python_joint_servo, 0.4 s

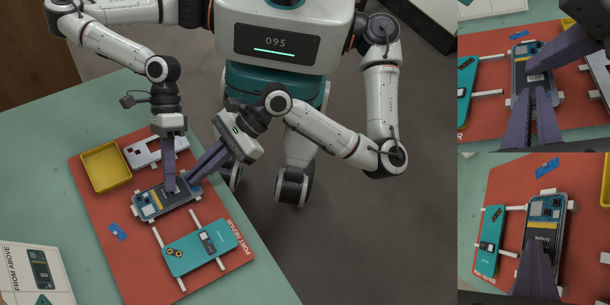R joints 106 60 -99 133 -121 65 137, 504 -166 48, 69 20 -69, -54 -50 -68, 0. L joints 66 14 -63 117 -139 79 41, 469 -118 48, 54 -58 -61, -74 -67 0, 8. Torso joints 201. Camera 931 60 870, -55 -12 -83, -23 97 1
right.servo_j([1.858, 1.044, -1.725, 2.319, -2.119, 1.133, 2.391])
right.gripper.move(0.000)
left.servo_j([1.147, 0.246, -1.098, 2.045, -2.431, 1.379, 0.707])
left.gripper.move(0.008)
torso.move(0.201)

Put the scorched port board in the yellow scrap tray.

right.servo_j([1.842, 1.036, -1.737, 2.310, -2.127, 1.128, 2.391])
left.servo_j([1.166, 0.238, -1.083, 2.038, -2.408, 1.393, 0.705])
left.gripper.move(0.000)
